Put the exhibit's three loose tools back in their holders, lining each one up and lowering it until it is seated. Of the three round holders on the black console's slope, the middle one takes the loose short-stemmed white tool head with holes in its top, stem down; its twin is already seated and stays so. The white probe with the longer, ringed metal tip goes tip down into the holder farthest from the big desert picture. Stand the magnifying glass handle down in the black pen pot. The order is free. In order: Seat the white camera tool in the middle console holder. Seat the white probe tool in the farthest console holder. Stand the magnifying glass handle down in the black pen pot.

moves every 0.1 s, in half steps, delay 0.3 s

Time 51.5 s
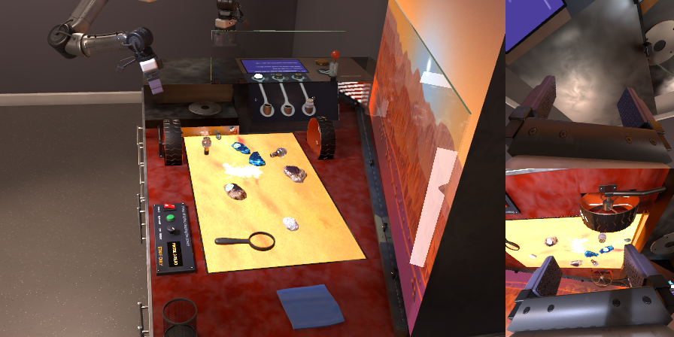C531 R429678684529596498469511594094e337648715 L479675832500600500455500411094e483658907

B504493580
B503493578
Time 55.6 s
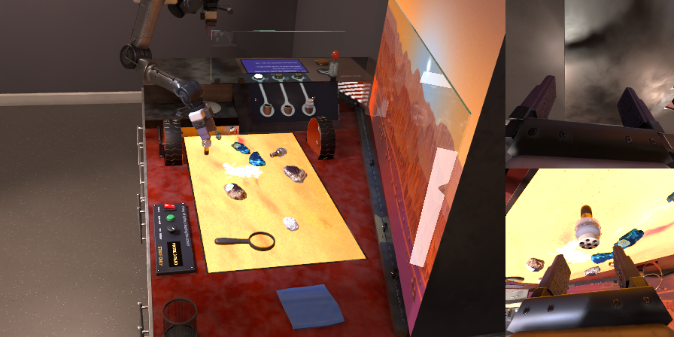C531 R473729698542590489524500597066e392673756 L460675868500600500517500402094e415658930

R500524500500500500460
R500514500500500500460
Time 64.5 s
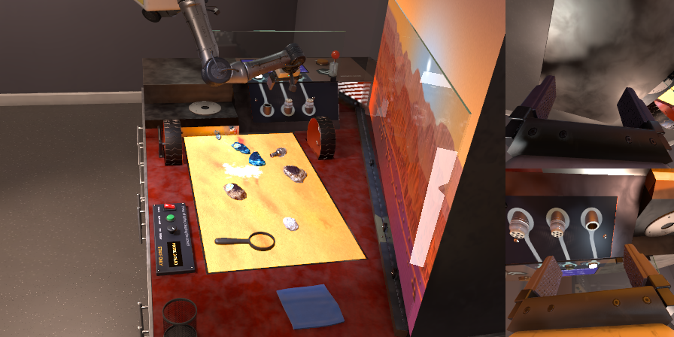C531 R544695760478586546410500456094e478666706 L446675852500600500547500412094e387658901

R500500500500500500500 B477451576
B475456572
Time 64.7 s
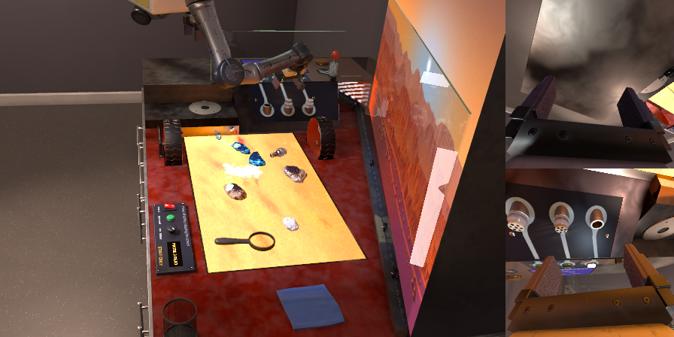C531 R549695764472586543416501445094e489666703 L440675844500600500558500418094e376658885

B476462566
B478467559
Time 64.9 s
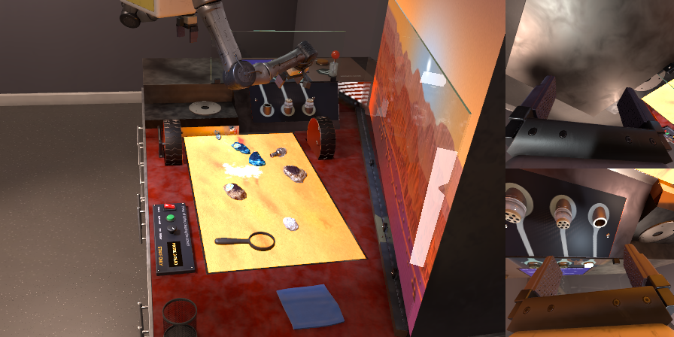C531 R551695768467586540423501436094e499666701 L434675835500600500567500426094e366658868

B479473551
B482480541
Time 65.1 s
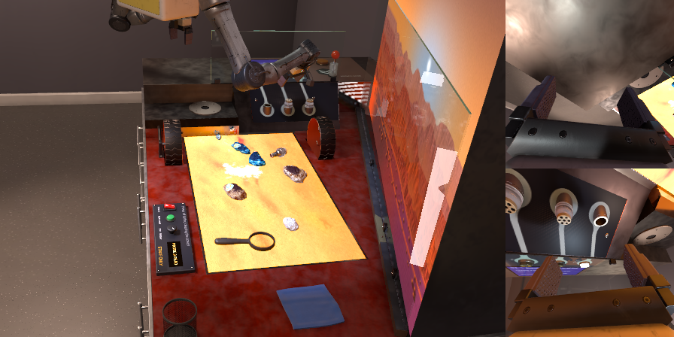C531 R551695771463586536431500428094e508666699 L427675825500600500574500433094e356658851

B487485530
B491491519
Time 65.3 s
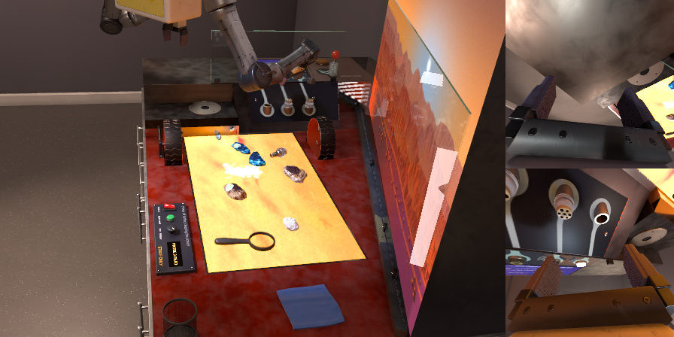C531 R551695775460586533437500422094e514666699 L423675818500600500580500440094e349658837

B496496509
hold
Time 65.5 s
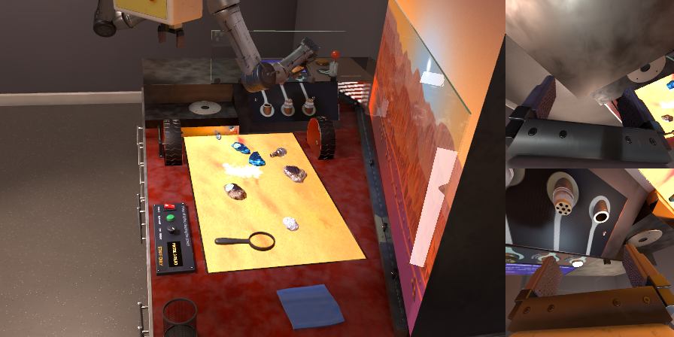C531 R549695777458586530442500419094e518666699 L419675812500600500583500444094e344658826

hold
hold
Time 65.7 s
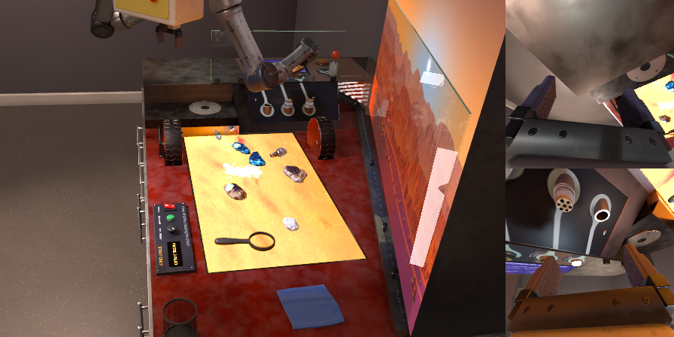C531 R549695778458586529443500418094e519666699 L418675810500600500584500446094e342658820

hold
hold
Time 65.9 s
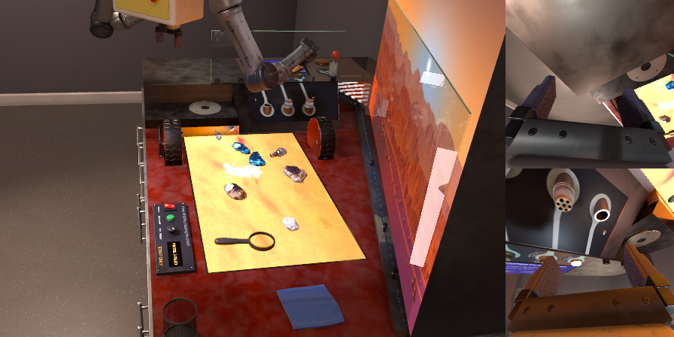C531 R549695778458586529443500418094e520666700 L418675811500600500584500446094e342658820

hold
R499504478500494498500
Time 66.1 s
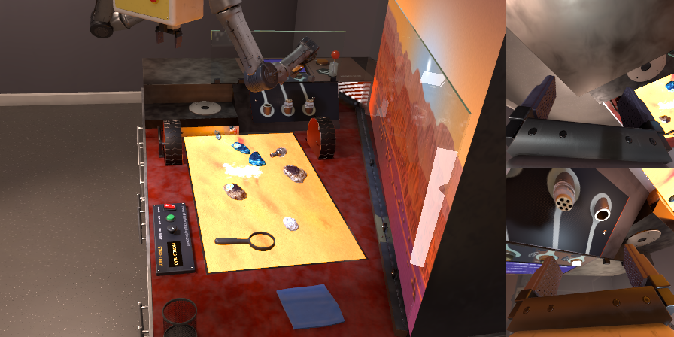C531 R549695778458586529443500418094e520666700 L418675811500600500584500446094e342658820

R498512451499486496500
R499520429499472492500
